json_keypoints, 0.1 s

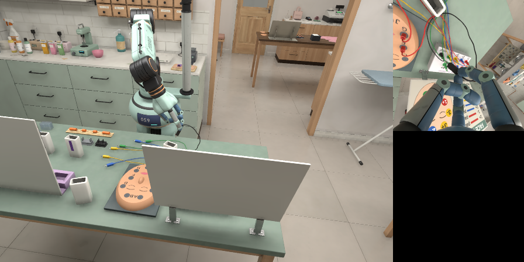R 539 274 254, 0 48 -88, -1 88 48, 14, tips 0 28 102, 8 3 144, -7 3 143. Base. Camera 1332 417 755, -84 -8 -54, -12 99 4
{"arm": {"points": [539.0, 216.0, 359.6, 539.7, 258.8, 246.2, 539.2, 288.6, 262.5], "thumb": [0.0, 28.5, 101.6], "index": [8.1, 2.5, 144.5], "middle": [-7.2, 3.3, 143.3]}, "base": [0.0, 0.0, 0.000]}

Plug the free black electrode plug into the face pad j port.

{"arm": {"points": [553.9, 150.6, 315.8, 554.6, 214.0, 213.4, 554.7, 230.1, 225.3], "thumb": [0.0, 28.3, 101.9], "index": [-1.8, 2.0, 139.9], "middle": [2.0, 2.1, 138.9]}, "base": [-0.1, 0.1, 0.000]}
